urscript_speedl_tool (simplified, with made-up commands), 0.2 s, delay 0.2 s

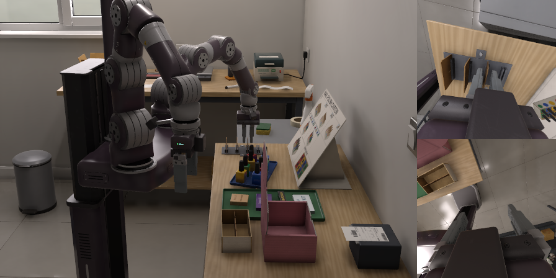R -57 530 1174, 0 100 0, -21 0 -98, 94. L 163 773 2116, -1 100 -1, 100 1 -4, 20. Base. Camera 821, 0 34 94, 100 1 0

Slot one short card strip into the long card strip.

right: speedl(in_tool([0.000, 0.000, 0.000, 0.00, 0.00, 0.00]), a=5)
right: rq_move(0)
left: speedl(in_tool([0.002, -0.002, 0.002, -0.02, 0.00, 0.00]), a=5)
left: rq_move(239)
set_base([0.000, 0.000, 0.00])
